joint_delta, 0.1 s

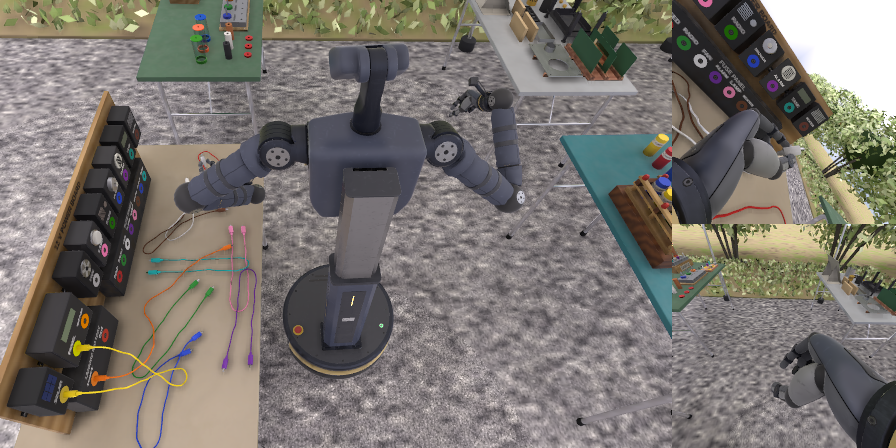R joints -19 51 46 128 74 -80 41, 407 -397 1117, 18 50 -85, 94 -34 0, 13, tips 15 27 124, 16 67 126, 6 43 74, -10 40 66, -22 39 60. L joints -11 58 -48 103 129 115 35, 331 516 940, 86 50 11, 51 -85 -11, 3, tips 16 -34 124, 16 -59 126, 7 -45 64, -10 -43 57, -22 -41 52. Torso joints 782. Base. Camera -717 177 2057, 56 -9 -82, -8 -100 6

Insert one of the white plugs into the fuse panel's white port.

R499498499499498502498499t500500500i500500499m500500500r500500500l500500500 L440375654463387508408497t501490497i502511496m500500499r500500499l501500499 T502 B500500500
